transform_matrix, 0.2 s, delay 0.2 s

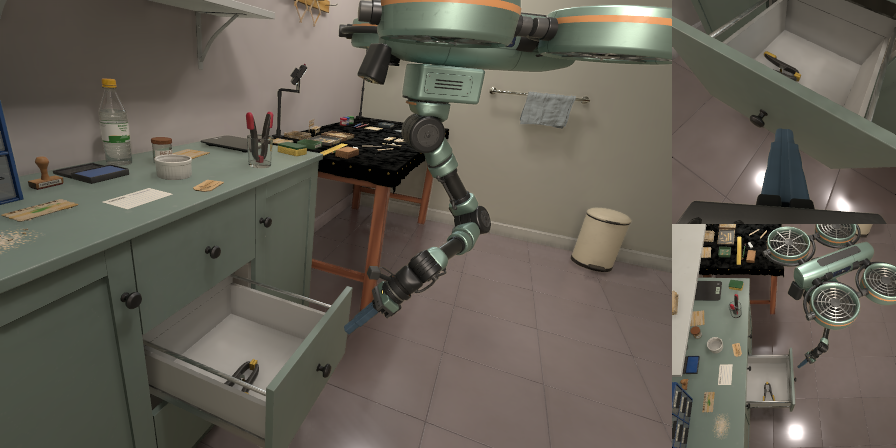R 234 236 176, 65 -3 -76, 0 -100 3, 0. Camera 373 1019 776, -10 -92 -38, -99 7 8
matrix: 0.761 -0.003 0.649 0.234 0.019 -0.999 -0.028 0.236 0.649 0.033 -0.760 0.176; gripper: 0.000

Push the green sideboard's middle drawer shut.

matrix: 0.776 0.048 0.629 0.242 0.038 -0.999 0.029 0.236 0.630 0.001 -0.777 0.150
